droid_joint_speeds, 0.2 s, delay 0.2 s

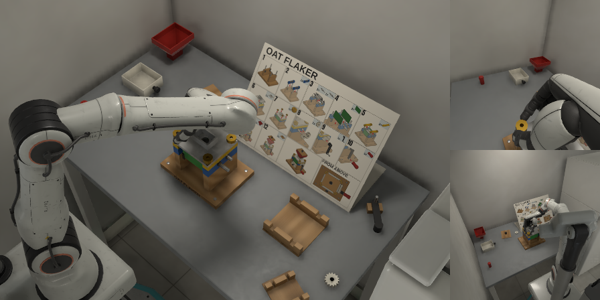R joints 24 6 106 15 100 -102, 484 8 1018, -35 35 -87, 71 71 0, 10, tips 22 45 177, 22 89 178, 10 64 91, -14 61 81, -31 59 73. Torso joints 418. Base. Camera -110 -724 2101, 45 43 -78, 67 -74 -2

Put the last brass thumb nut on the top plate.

[-0.01, 0.03, 0.03, 0.04, -0.06, -0.01, 1.00, 0.000, 0.000, 0.000, 0.000, 0.000, 0.000, 0.000, 0.000, 0.000, 0.000, 0.000, 0.000, 0.000, 0.000, 0.000, 0.000, 0.000, 0.000, 0.00]
